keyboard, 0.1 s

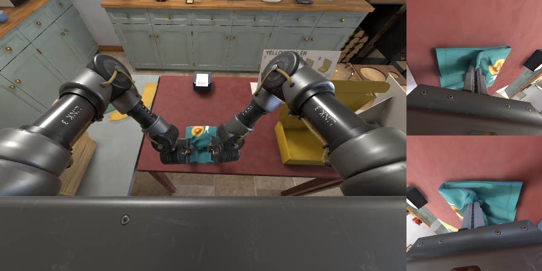R 45 692 338, -21 82 54, -2 54 -84, 2. L -64 692 326, 24 82 52, 1 -54 84, 3. Base. Head 0 60. Camera 744, 0 87 50, 100 0 0

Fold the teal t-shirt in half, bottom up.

R> w5 z3 L> w6 z2 B -6 0 0.0
